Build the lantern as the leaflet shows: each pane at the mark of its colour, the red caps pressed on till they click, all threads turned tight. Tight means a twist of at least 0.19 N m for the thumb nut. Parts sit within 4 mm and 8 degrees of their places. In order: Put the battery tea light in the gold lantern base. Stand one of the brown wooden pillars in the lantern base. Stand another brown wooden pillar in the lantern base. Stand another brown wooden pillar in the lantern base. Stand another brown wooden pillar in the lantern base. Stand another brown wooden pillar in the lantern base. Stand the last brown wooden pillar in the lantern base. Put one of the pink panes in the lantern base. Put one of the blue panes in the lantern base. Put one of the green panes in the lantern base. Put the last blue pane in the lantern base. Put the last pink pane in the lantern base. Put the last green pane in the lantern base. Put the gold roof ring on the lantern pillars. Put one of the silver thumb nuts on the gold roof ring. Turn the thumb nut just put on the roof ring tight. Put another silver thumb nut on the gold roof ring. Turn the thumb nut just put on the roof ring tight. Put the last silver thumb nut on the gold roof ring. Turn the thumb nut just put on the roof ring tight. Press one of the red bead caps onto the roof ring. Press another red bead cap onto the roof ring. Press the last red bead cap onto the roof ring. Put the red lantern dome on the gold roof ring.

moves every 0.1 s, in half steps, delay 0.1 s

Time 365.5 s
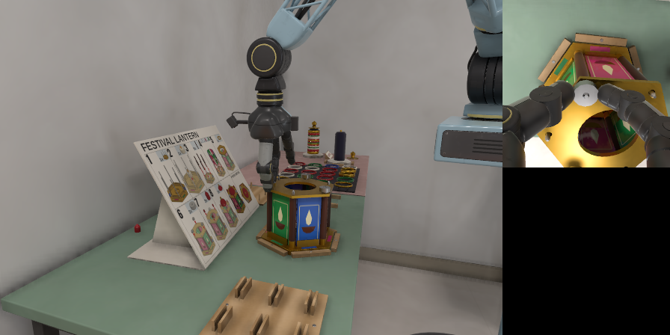C513 R513550439503600509530490595021t500476676i530624658m500520678r470624658e587398403

R500500500499530502500t500517493i500493506m500474488r500493506e498512481
R500498500499536502500i500492506r500492506
R500498500500538500500t500517493i500492506m500474489r500492506
R500498500500538500500i500492506r500492506
R500498500500536500500i500492505r500492505
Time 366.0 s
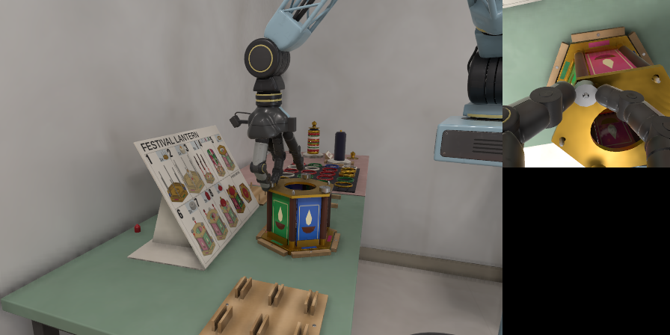C513 R513550439505600508556491582018t500478675i530612667m500519677r470612667e586401398

R500498500500536500500i500492505r500492505
R500498500500538500500i500493504r500492505
R500498500500538500500i500492504r500492505
R500498500500538500500
R499498502500538500500i500494503r500497501
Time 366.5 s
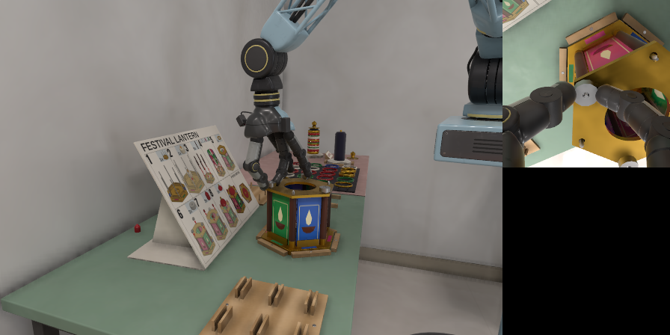C513 R513550439507600506580491560018t500478675i530600674m500519677r470600674e585405395

R500500500500538500500i500494503
R500500500500538500500r500499500
R500498500500536500500t500516494i500497501r500497501
R500498500500528500500e499512488
R500500500500520500500r500496501
